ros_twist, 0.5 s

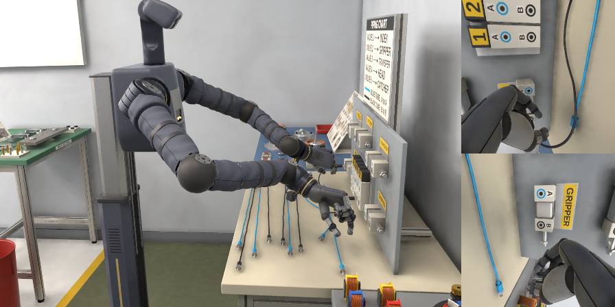R 628 -344 90, 24 -73 -64, 96 27 6, 8, tips 15 30 125, 16 63 126, 6 43 74, -10 40 66, -21 39 60. L 641 236 72, 27 72 -64, -95 31 -6, 8, tips 15 -30 124, 15 -64 125, 7 -43 74, -10 -41 66, -21 -39 60. Base. Camera 473 -1475 604, -12 96 -26, 99 11 -3

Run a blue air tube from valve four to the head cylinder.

right_twist: {linear: {x: -0.013, y: -0.092, z: -0.090}, angular: {x: 0.02, y: -0.02, z: -0.50}}
right_gripper: {position: 0.008}
right_thumb: {thumb_x: 0.000, thumb_y: 0.000, thumb_z: 0.000}
right_index: {index_x: 0.000, index_y: 0.000, index_z: 0.000}
right_middle: {middle_x: 0.000, middle_y: 0.000, middle_z: 0.000}
right_ring: {ring_x: 0.000, ring_y: 0.000, ring_z: 0.000}
right_little: {little_x: 0.000, little_y: 0.000, little_z: 0.000}
left_twist: {linear: {x: -0.001, y: 0.014, z: -0.054}, angular: {x: -0.01, y: -0.02, z: 0.51}}
left_gripper: {position: 0.007}
left_thumb: {thumb_x: 0.000, thumb_y: 0.000, thumb_z: 0.000}
left_index: {index_x: 0.000, index_y: 0.000, index_z: 0.000}
left_middle: {middle_x: 0.000, middle_y: 0.000, middle_z: 0.000}
left_ring: {ring_x: 0.000, ring_y: 0.000, ring_z: 0.000}
left_little: {little_x: 0.000, little_y: 0.000, little_z: 0.000}
cmd_vel: {linear: {x: 0.000, y: 0.000}, angular: {z: 0.000}}
